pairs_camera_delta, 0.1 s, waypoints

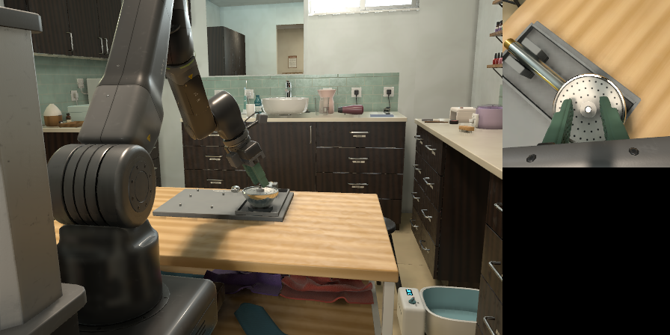R 23 36 1147, 43 80 42, 52 16 -84, 32. Base. Camera 360, -2 -98 -20

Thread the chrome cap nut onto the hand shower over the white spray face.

position x=-7 y=-21 z=+15 rotation rx=-3.3 ry=-4.3 rz=+1.6 grip=+6 | base forward=+0 left=+0 turn_left=+0.0
